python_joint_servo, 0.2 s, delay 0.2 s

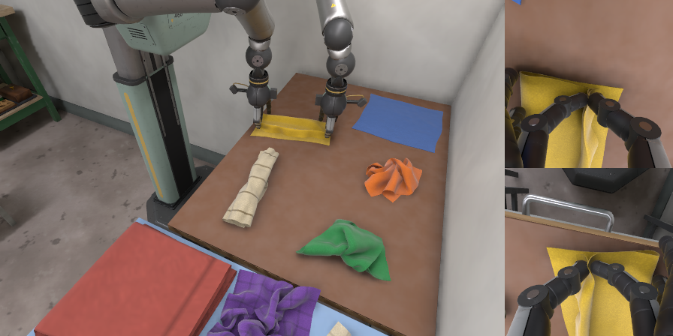R joints 102 1 -122 117 -57 -3 95, 355 4 824, 1 -1 -100, -28 96 -1, 0, tips 0 -8 145, 23 78 145, 0 9 146, -23 78 145. L joints 99 7 -125 78 -58 15 -91, 581 55 826, 1 0 -100, 28 -96 0, 0, tips 0 8 145, 23 -78 145, 0 -8 146, -23 -77 145. Torso joints 722. Base. Camera 725 -750 1429, -34 63 -70, 89 45 -2
right.servo_j([1.777, 0.025, -2.126, 2.038, -1.003, -0.054, 1.661])
right.gripper.move(0.000)
right.move_thumb(0.000, -0.008, 0.145)
right.move_index(0.023, 0.078, 0.145)
right.move_middle(0.000, 0.009, 0.146)
right.move_ring(-0.023, 0.078, 0.145)
left.servo_j([1.722, 0.121, -2.190, 1.355, -1.009, 0.258, -1.593])
left.gripper.move(0.000)
left.move_thumb(0.000, 0.008, 0.145)
left.move_index(0.023, -0.078, 0.145)
left.move_middle(0.000, -0.008, 0.146)
left.move_ring(-0.023, -0.077, 0.145)
torso.move(0.722)
base.move(0.000, 0.000, 0.000)

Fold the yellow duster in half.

right.servo_j([1.776, 0.030, -2.129, 2.041, -1.002, -0.057, 1.658])
right.move_thumb(0.000, 0.010, 0.137)
right.move_middle(0.000, -0.016, 0.134)
left.servo_j([1.720, 0.115, -2.189, 1.348, -1.009, 0.259, -1.593])
left.move_thumb(0.000, -0.008, 0.137)
left.move_middle(0.000, 0.016, 0.133)
left.move_ring(-0.023, -0.078, 0.145)
